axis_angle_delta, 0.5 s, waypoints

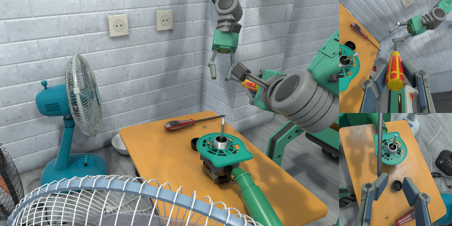R 436 -215 491, 41 48 -78, 82 -57 8, 27. L 495 -13 543, -39 -88 -28, -38 -12 92, 24. Base. Camera 936 429 788, -40 -79 -46, -89 46 0

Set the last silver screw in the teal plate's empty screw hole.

right position: -1.3 -8.9 -13.1; rotation: -0.33 0.64 -0.69 40.7
left position: 6.8 5.0 -2.1; rotation: 0.22 0.85 0.48 47.2; gripper: 0.0
base: 0.0 0.0 0.0
